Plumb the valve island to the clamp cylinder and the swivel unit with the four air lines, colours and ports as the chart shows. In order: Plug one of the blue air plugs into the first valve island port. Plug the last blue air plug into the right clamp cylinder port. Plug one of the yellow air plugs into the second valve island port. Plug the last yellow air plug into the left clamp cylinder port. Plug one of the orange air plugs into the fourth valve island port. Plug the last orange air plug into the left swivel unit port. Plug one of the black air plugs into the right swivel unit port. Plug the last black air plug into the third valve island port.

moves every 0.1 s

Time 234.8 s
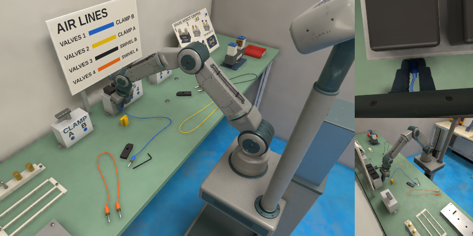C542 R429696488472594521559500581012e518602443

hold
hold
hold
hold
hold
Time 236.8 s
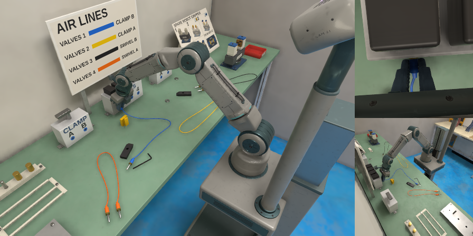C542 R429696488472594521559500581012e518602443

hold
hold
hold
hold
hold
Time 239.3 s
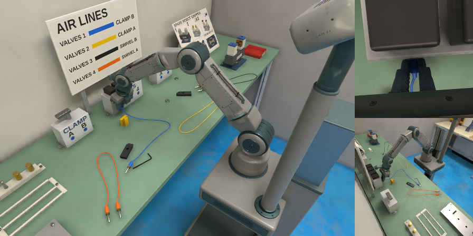C542 R429696488472594521559500581012e518602443

hold
hold
hold
hold
hold
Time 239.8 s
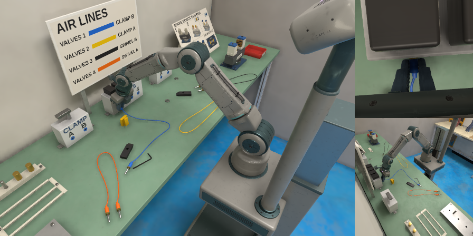C542 R429696488472594521559500581012e518602443

hold
hold
hold
hold
hold
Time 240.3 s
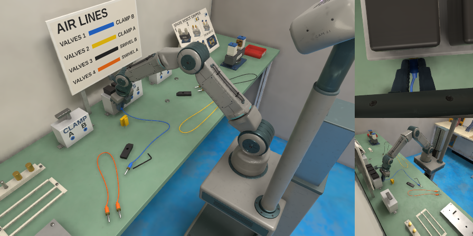C542 R429696488472594521559500581012e518602443

hold
hold
hold
hold
hold
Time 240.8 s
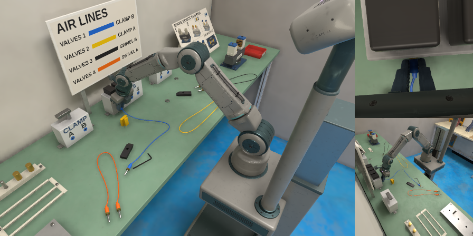C542 R429696488472594521559500581012e518602443

hold
hold
hold
hold
hold
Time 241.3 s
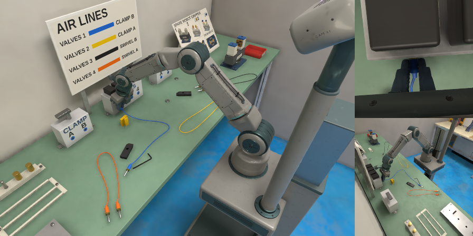C542 R429696488472594521559500581012e518602443

hold
hold
hold
hold
hold
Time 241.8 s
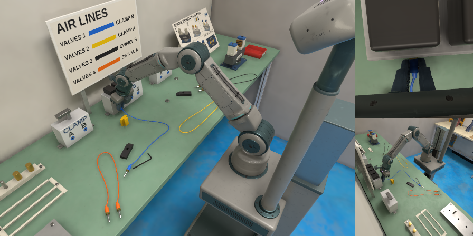C542 R429696488472594521559500581012e518602443

hold
hold
hold
hold
hold
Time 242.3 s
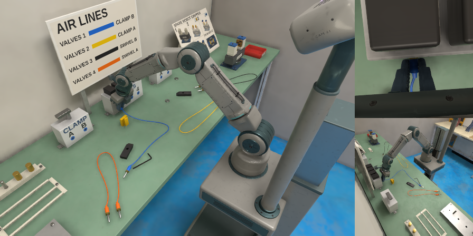C542 R429696488472594521559500581012e518602443

hold
hold
hold
hold
hold
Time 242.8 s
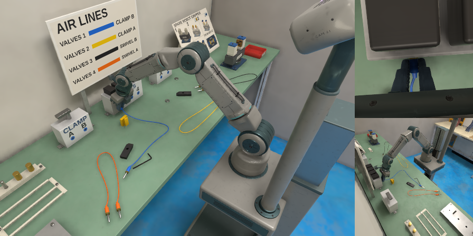C542 R429696488472594521559500581012e518602443

hold
hold
hold
hold
hold
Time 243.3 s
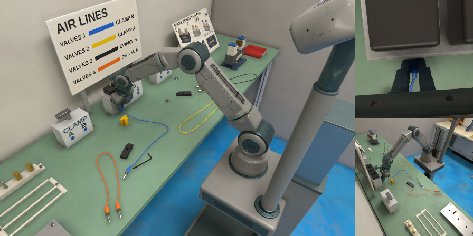C542 R429696488472594521559500581012e518602443

hold
hold
hold
hold
hold
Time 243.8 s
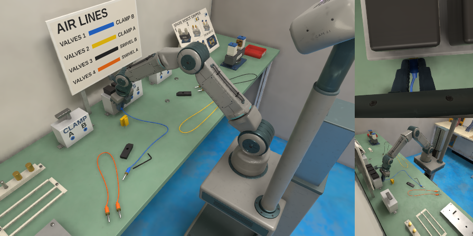C542 R429696488472594521559500581012e518602443

hold
hold
hold
hold
hold
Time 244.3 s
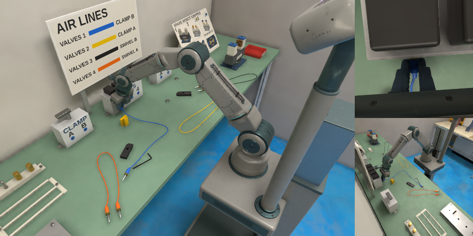C542 R429696488472594521559500581012e518602443

hold
hold
hold
hold
hold
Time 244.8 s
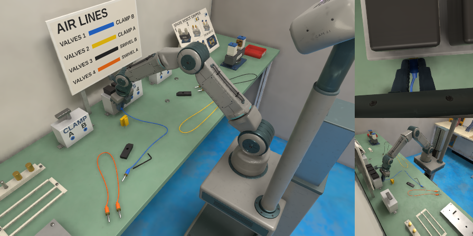C542 R429696488472594521559500581012e518602443

hold
hold
hold
hold
hold
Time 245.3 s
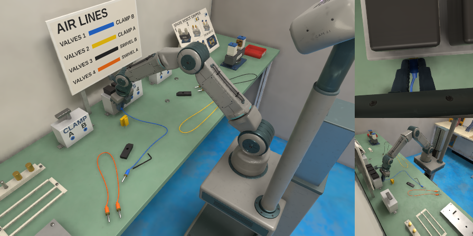C542 R429696488472594521559500581012e518602443

hold
hold
hold
hold
hold
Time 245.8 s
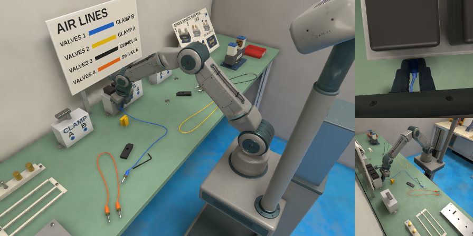C542 R429696488472594521559500581012e518602443

hold
hold
hold
hold
hold
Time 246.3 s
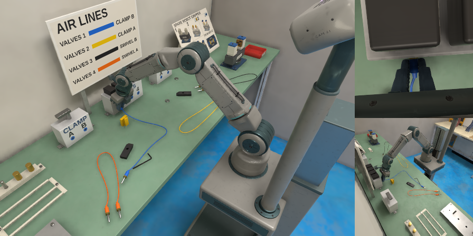C542 R429696488472594521559500581012e518602443

hold
hold
hold
hold
hold
